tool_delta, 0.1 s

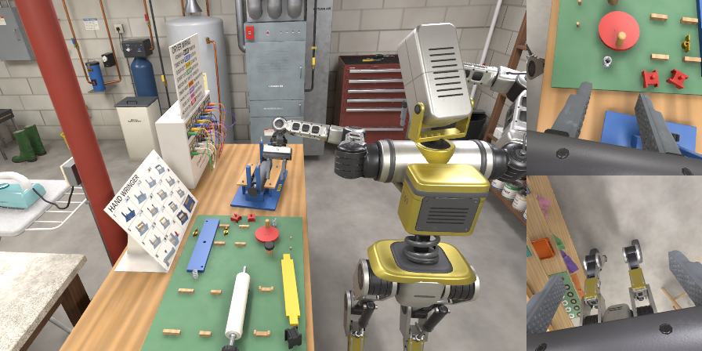R 577 472 1169, 0 100 0, 100 0 -10, 110. L 23 657 1110, -13 81 -58, -97 1 23, 47. Base. Camera 833, -2 50 86, 100 4 0

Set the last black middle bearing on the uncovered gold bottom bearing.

R500500500 L518489521511500485500 B500500500
